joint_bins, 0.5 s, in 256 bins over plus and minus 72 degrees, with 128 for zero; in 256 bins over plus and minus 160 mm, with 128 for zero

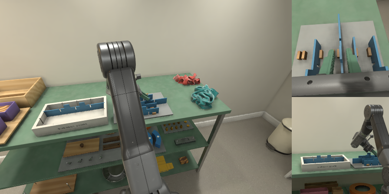R joints -24 46 81 -51 70 -57, 639 34 83, 22 -71 -67, -96 -29 0, 23. Torso joints 416. Base. Camera -80 5 595, 82 4 -58, 5 -100 0

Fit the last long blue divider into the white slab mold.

129 129 129 127 126 129 54 128 128 128 128
